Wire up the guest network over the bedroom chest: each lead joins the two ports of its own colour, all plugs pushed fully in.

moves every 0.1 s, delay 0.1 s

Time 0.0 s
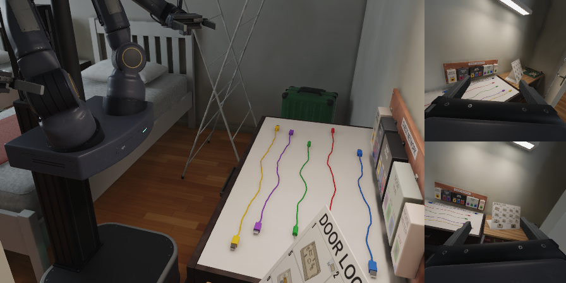C526 R403557424593507463468463413110e362504505 L491547556555507417417495445110e401497583

hold
B504499500
B515497500
B529495500
B543493500
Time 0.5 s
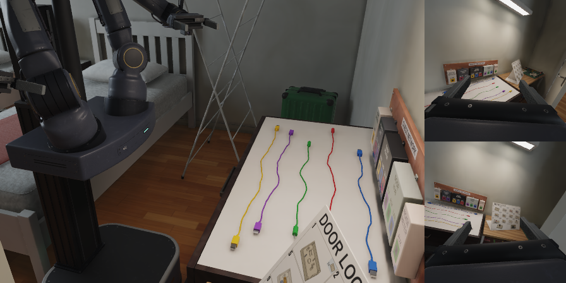C526 R406556422593507463468463413110e364504504 L494547554555507417417495445110e403497582

B553491501
B559489501
B560489500
B557489500
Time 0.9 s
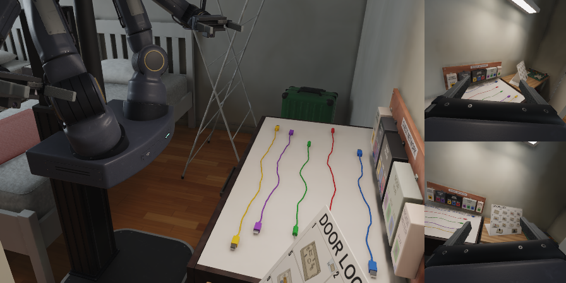C526 R424557413593507463469463413110e383504494 L512547545555507417417495445110e422497573

B550491500
B539493500
B526495500
B512498500
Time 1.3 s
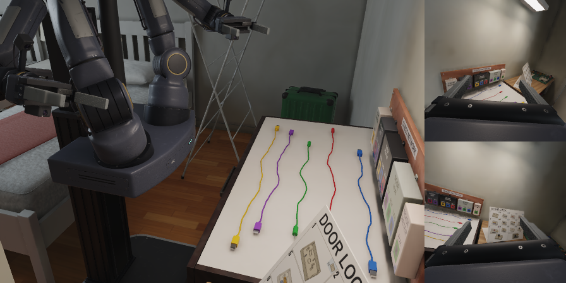C526 R445557402593507463469463413110e403504484 L534548533555507417417495445110e441497562

hold
hold
hold
hold
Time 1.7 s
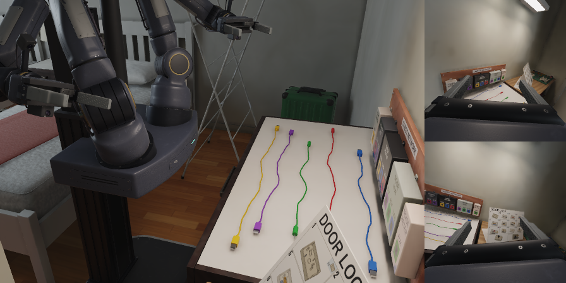C526 R446556401593507463468463413110e405504483 L534547533555507417417495445110e443497561

hold
R500503500e500504500 L500503500e500504500
R500510500e500510500 L500510500e500510500
R500517500e500517500 L500518500e500517500
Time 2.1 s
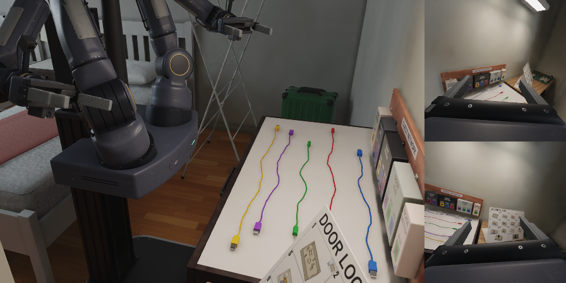C526 R446558401593507463468463413110e405505483 L534548533555507417417495445110e444497561

R501523500e498521498 L501524500e502520501
R501527500e496522496 L501526500e504521502
R500524499e498521498 L500523500e502521501
R500522499e500521499 L500522499e500521500
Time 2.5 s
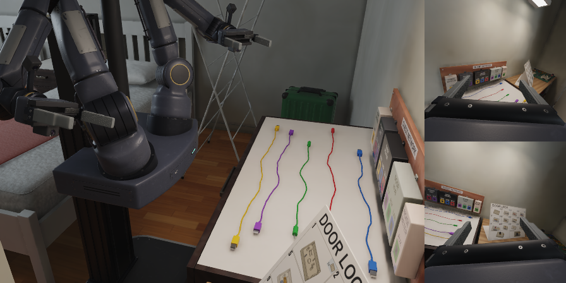C526 R446568401593507464468463413110e404513482 L534559533555507417417495445110e445505562

R500520500e501521501 L500521499e499522500
R500521500e500521500 L500521500e500521500
R500520500e500521500 L500520500e500521499
R500521499e500521500 L501521500e500521500
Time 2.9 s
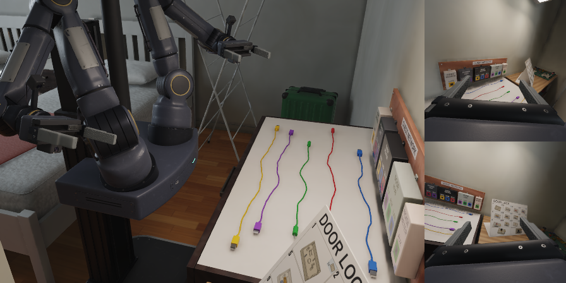C526 R446577401593507463468463413110e404522481 L534568533555507417417495445110e445514562

R501520500e501521501 L501520500e499522500
R501516500e503521504 L500516500e495522498
R500508500e504515505 L500508499e494516497
hold
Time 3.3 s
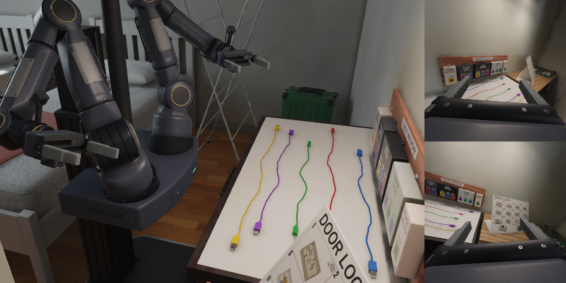C526 R446584401593507463468463413110e405531482 L534575533555507417417495445110e444523561

hold
hold
hold
R501500500500500500460 L500500500500500500460
R505500499502499501460 L501501501501500501460
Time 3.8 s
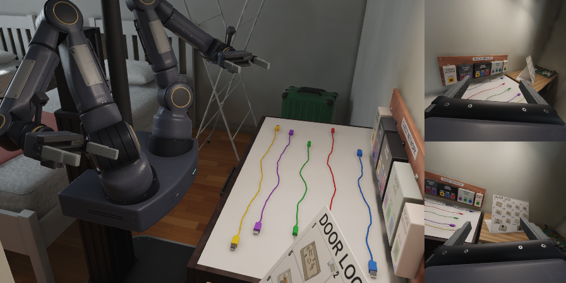C526 R446585401593507463468463413110e405533483 L534575533555507417417495445110e443525561

R510500499504497503460 L501503502503500502460
R520500498507495507500 L503505503505500504500
R529499498509493509460 L504508503507500505460
R540499498511491512462 L506511504510499506464
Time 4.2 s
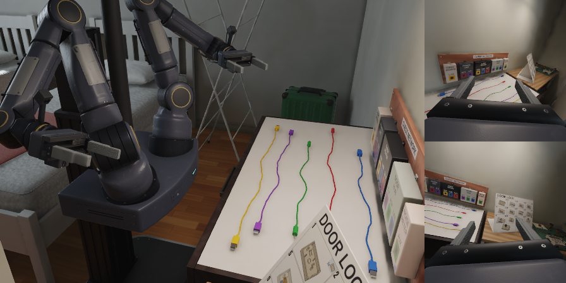C526 R450584401594514468474466410084e408531482 L535576534554512417417495445084e443525560

R546499498511489513500 L507512505512499507500
R551500500510489513500 L509513505512498507500
R553502501508490513500 L512514504511498506500
R555503503505491512500 L514515503511497505500
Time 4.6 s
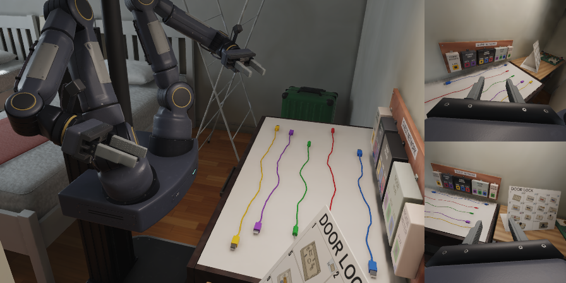C526 R469584400593535486493478403051e414528478 L538581536554530421418496443048e443525559

R554504504503492511500 L516515502511497505500
R553505506501492509500 L517515501510496504500
R554507507500493508500 L520515500510495503500
R553508508499494507500 L522515499510495502500
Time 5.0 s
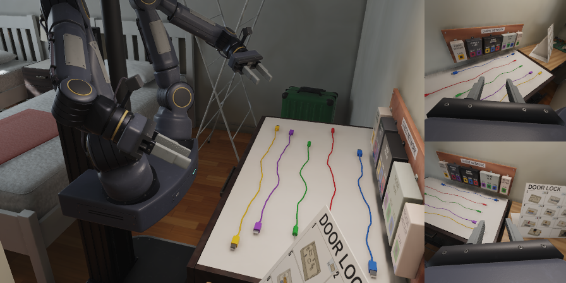C526 R492586402586551499509484402046e415525468 L544588537554545429421499439048e447524560

R553510508498495505500 L524516498509494502500
R552511509497497503500 L527516497508493501500
R551513510497498502500 L528516496507493500500
R551514511497500500500 L530517495507492500500
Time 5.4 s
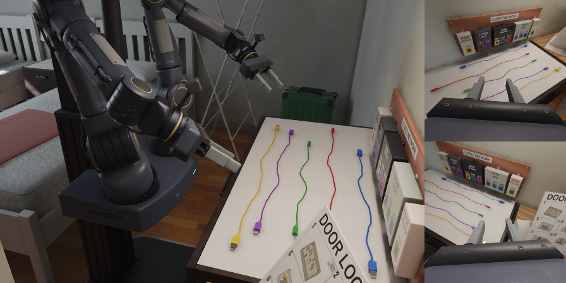C526 R514591405581558504518483403046e418523453 L555595536558556441426506432048e453523564

R552516511497501498500 L533518494506491500500
R551518511498503497500 L535518494505490499500
R549520511499504497500 L536519494504489498500
R548523510500507496500 L539521493503488498500
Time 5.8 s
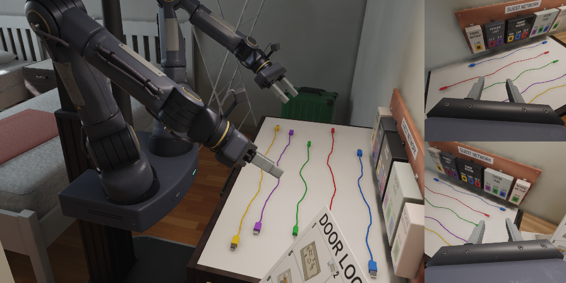C526 R536598410582558502517479404046e425524432 L569602534565560454435512425048e467523572

R547524509501509495500e538534425 L540521493502486498500
R546526508503512494500e546549421 L542523493501484497500
R543527504505516494500 L543523493500483497500e564530521
R543530504507519494500 L545525495498480497500e568537516
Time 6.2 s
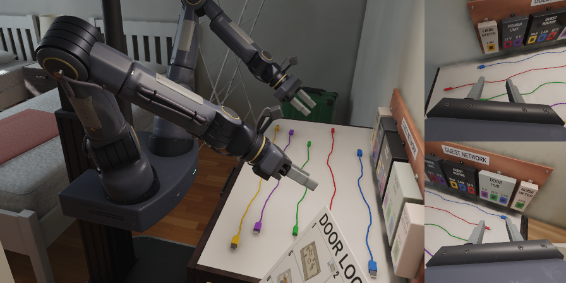C526 R556608414585553492503481402046e442537403 L586612530574560470452517414048e489530581

R540532502508522495500 L544527497496478497500e566539505
R535532499508525497500 L541526497495477497500e561539494
R530532497508527498500 L538526499495476498500
R525531495507529499500 L534526501495475499500
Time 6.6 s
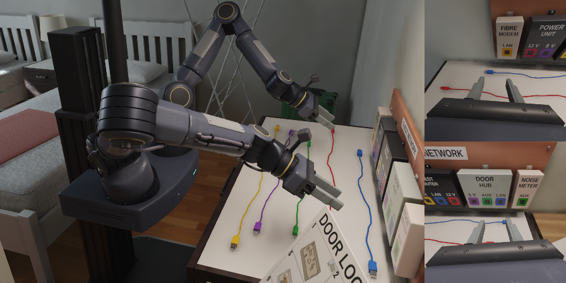C526 R574621414582549471471493405046e469559389 L605623528583556491481513403048e517546584

R521529493507531501500 L530525502495475499500
R517525491506531502500 L525523503495476500500
R513522490504530503500 L521520503495478501500
R511520490503528503500 L519519503496480501500
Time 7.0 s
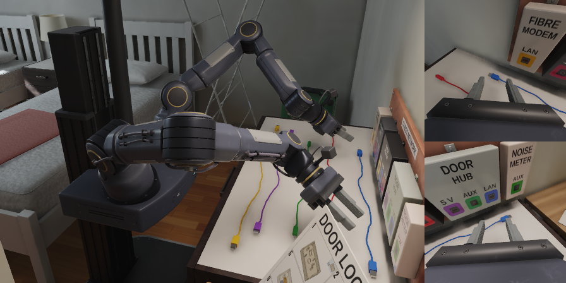C526 R584634411563554444433502426046e492573397 L619634529581556517517505402048e535560575

R510519491503525503500 L517518503496483501500
R508517491502520503500 L514516503497486501500
R506514492500513502500 L511513503499491501500
R503509494500506500500 L507509502500496500500
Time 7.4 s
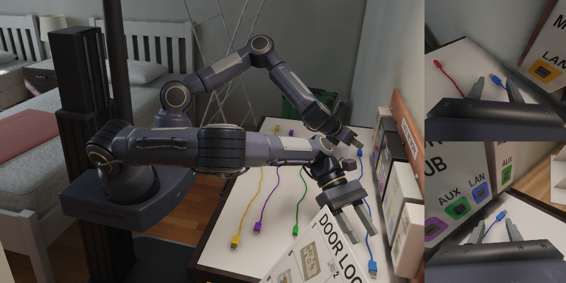C526 R589643407537559428411500455046e506583408 L627642530574559534541500409048e543570566

R502505496 L504505501
R501502498500500500500
R500500499 L500499500
hold
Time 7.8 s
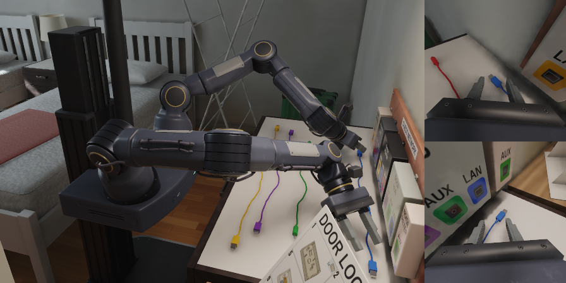C526 R590645406532559426408500460046e508586410 L629645531572559536545500411048e545573564

hold
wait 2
R498498500 L498498500
hold
hold
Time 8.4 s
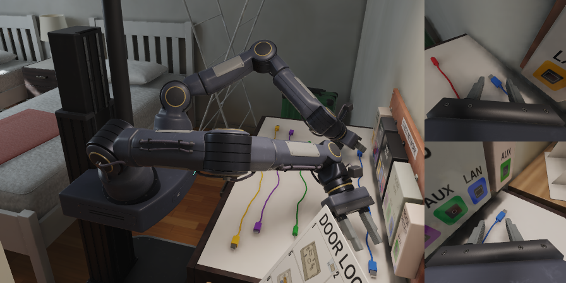C526 R590645406532559426408500460046e508586410 L629645531572559536545500410048e545573564

hold
L501502501
L503505501
L505508502
L506508502
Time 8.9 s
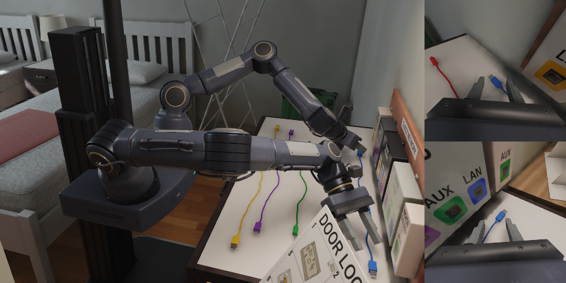C526 R590645406532559426408500460046e508586410 L630646531572559536545500411048e545574564

L506508502
L505507502
L504506502
L503505502
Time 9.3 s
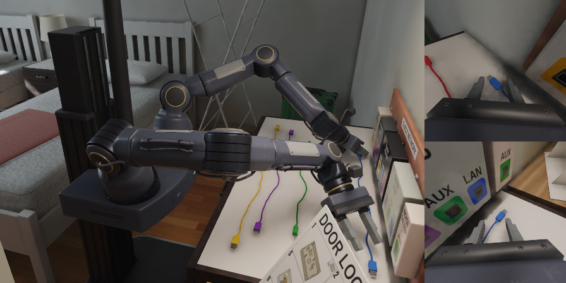C526 R590645406532559426408500460046e508586410 L632650532572559536545500411048e546577563

L502503501
L502501501
hold
hold
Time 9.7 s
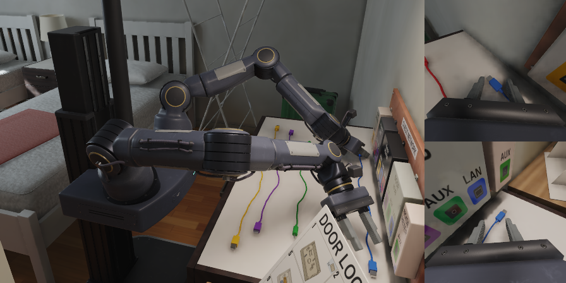C526 R590645406532559426408500460046e508586410 L634652532572559536545500410048e547579563

hold
L500501500500499500460
L499501500500499500460
L499501500500500500460
L499501501500500500460
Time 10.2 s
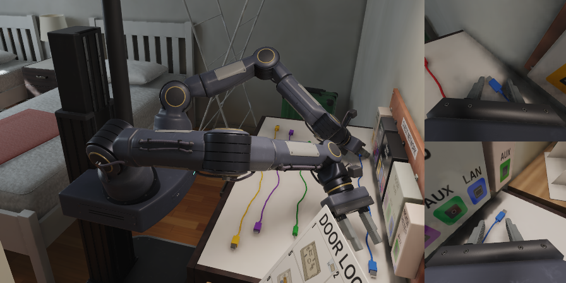C526 R590645406532559426408500460046e508586410 L634652532572559537545500411047e547579563

L499501501500500500467
hold
hold
hold
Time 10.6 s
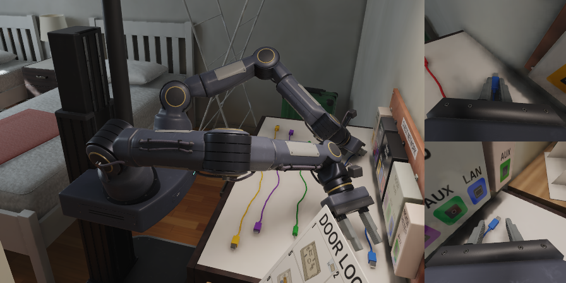C526 R590645406532559426408500460046e508586410 L634652532573558537545500411014e547579563

R498500496
R498502491
R498505484
R499507482
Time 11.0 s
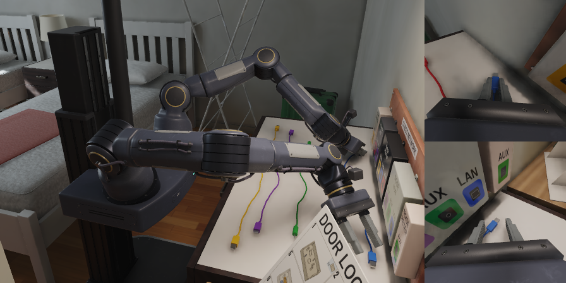C526 R590646403532559426408500460046e507586409 L634652532573558537545500411014e547579563

R501510484
R503512488
R503509492
R501505495
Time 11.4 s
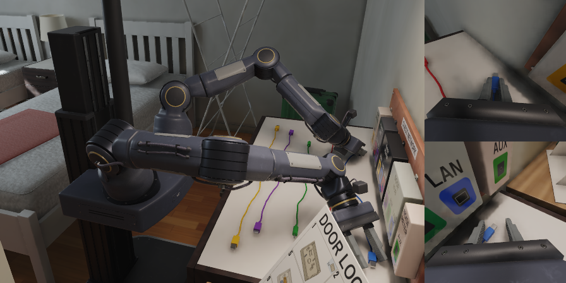C526 R591651397532559426408500460046e506589407 L634652532573558537545500411014e547579563

R500503498
Re500505499
hold
hold
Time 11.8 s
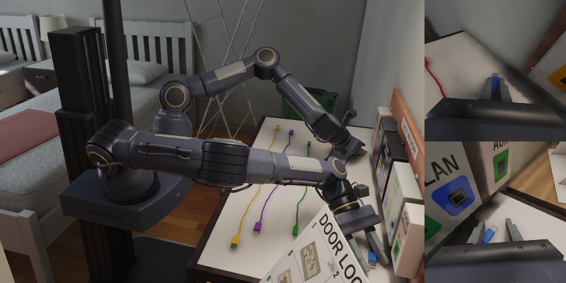C526 R591652396532559426408500460046e506590406 L634652532573558537545500411014e547579563

R499500501500500500460
R499500501500500500460
R499500501500500500460
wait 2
R499500500500500500468
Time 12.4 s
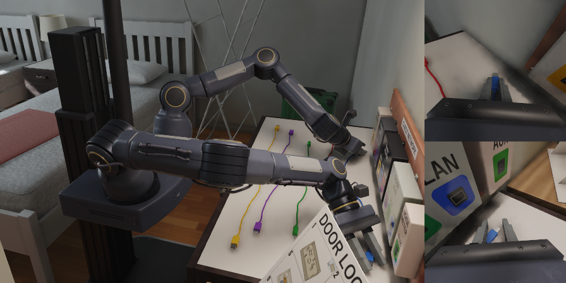C526 R591652396532559426408500460025e506590406 L634652532573558537545500411014e547579563

hold
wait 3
R499500500500500500537
hold
hold
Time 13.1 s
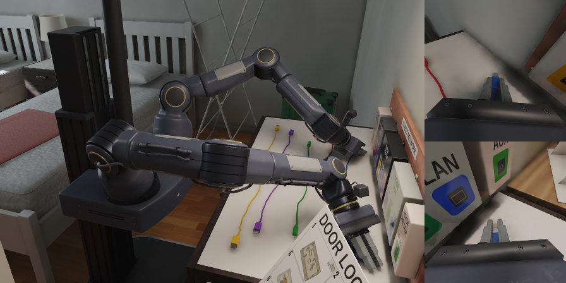C526 R591652396532559426408500460010e506590406 L634652532572558537545500411014e547579563

hold
hold
hold
R498499499
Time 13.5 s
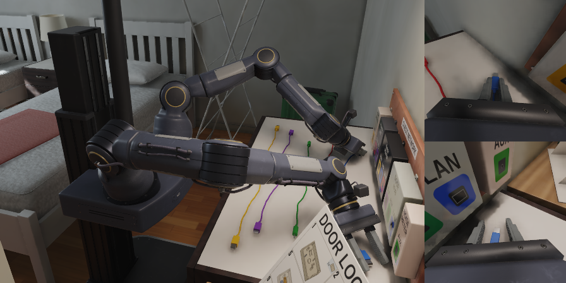C526 R591652396532559426408500460047e506590406 L634652532573558537545500411014e547579563

R498498500
R495492504
R491483509
R488477513
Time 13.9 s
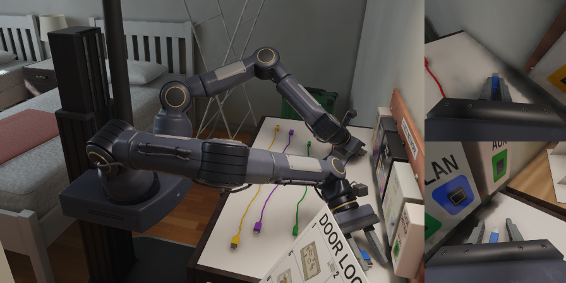C526 R590651396532559426408500460047e506589406 L634652532572558537545500411014e547579563

R488476514
R490481511
R494488506
R497494502
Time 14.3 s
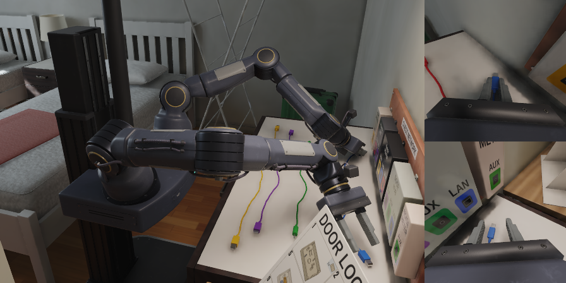C526 R586642402533559426408500460047e504583406 L634652532573558537545500411014e547579563

hold
hold
hold
R500504503
R501508507
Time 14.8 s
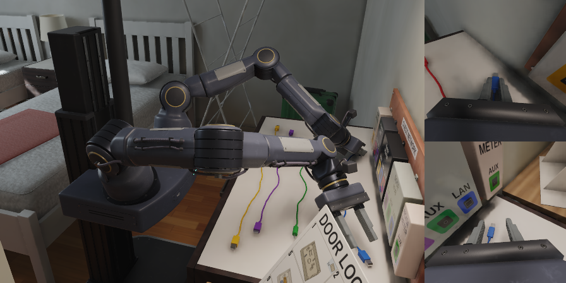C526 R585640402532559426408500460047e503582406 L634652532572558537545500411014e547579563

R503514510
R504517509
R505518504
R505516498
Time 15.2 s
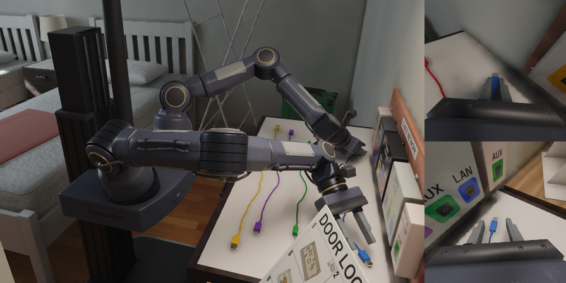C526 R587646406532559426408500460047e506585408 L634652532572558537545500411014e547579563

R504512496
R502507496
R500503497
hold
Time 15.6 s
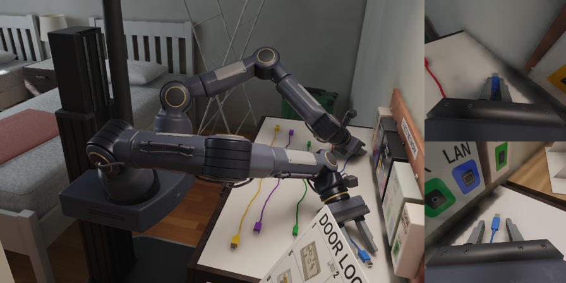C526 R589652405532559426408500460047e508589409 L634652532573558537545500411014e547579563

hold
R499501499500500500460
R499501499500500500460
R499501499500500500460
hold
R500501499500500500466
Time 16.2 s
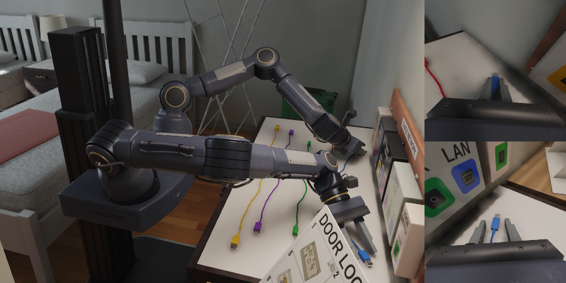C526 R588652405532558426408500460034e508589409 L634652532573558537545500411014e547579563

hold
hold
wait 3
R498500500501499500500 L496498500500501501500
R498498500501497500500 L492493501500502501500
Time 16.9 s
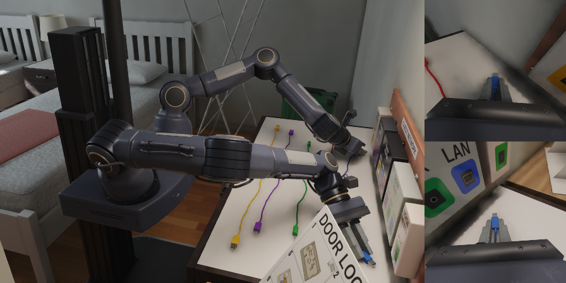C526 R589652404532558425408500460014e508589409 L634652532573558537545500411014e547579563

R496495501500494500500 L484484500500505500500
R494492502500490500500 L477474499500509500500
R493489502500488500500 L471467496500511500500
R493488502500487500500e484490483 L468464491500511500500
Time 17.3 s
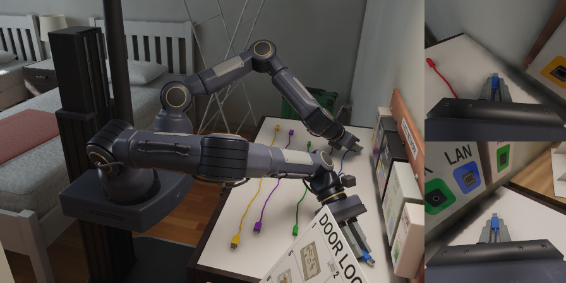C526 R588650405538559429412500452014e505586406 L628646532575559531538500408014e543571568

R493487502500487500500 L468463483500511500500
R493487502500487500500 L468463476500512500500e480473509
R494486502500487500500 L471467467500512500500
R494487502500487500500 L473472461500512500500
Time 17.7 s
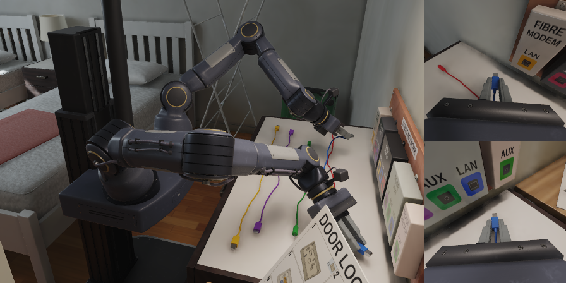C526 R585645406551559437423500437014e497581399 L615631526579559518522500402014e533558574

R494487502500487500500 L476478456500512500500
R495486502500487500500 L479481453500511500500
R495485502500487500500 L481485450500512500500
R495485501501486500500 L482488447499512500500
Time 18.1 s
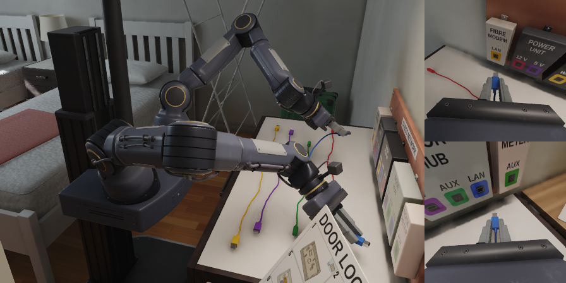C526 R583640407562559448436499423014e489574393 L605621508581559504505501400014e530552570

R496486502501486500500 L484492448499512500500e509506480
R497485502500487499500 L485494446500512500500e512509478
R498485501500487500500 L489498448500512500500
R499485500500487500500 L491501448500512500500
